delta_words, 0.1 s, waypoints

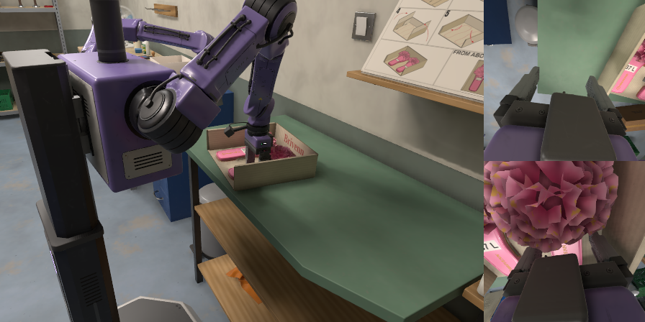R 53 499 969, 0 100 -1, 35 0 -94, 92. L -104 369 1305, 16 98 8, 44 0 -90, 94. Base. Camera 1335, 1 44 90, 100 -2 0

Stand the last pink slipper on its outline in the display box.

R left 11 up 95 away 2 tipaway 0 L right 0 tipaway 0 B500500500
